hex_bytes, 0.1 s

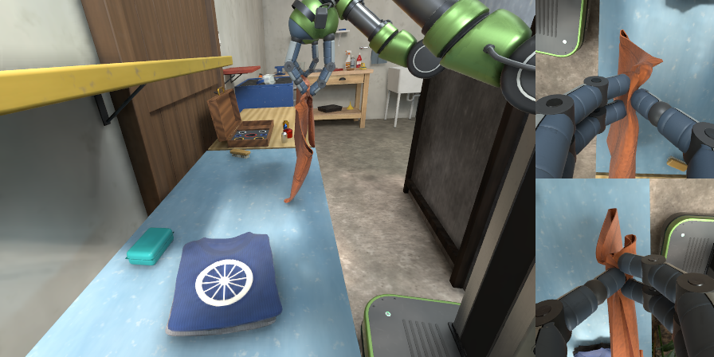R 119 66 945, -4 100 0, 100 4 -9, 0, tips 0 -8 144, 12 4 146, -12 3 146. L 84 67 564, -4 100 1, -100 -4 8, 0, tips 0 13 145, 12 -4 147, -12 -4 146. Base. Camera 389, -3 43 90, 100 6 0

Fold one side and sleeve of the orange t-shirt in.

80A86D7D181580B7FEFFF80080080080080080080080080080279A7D57DF7F7802FFF800800800800800800800800800800800800
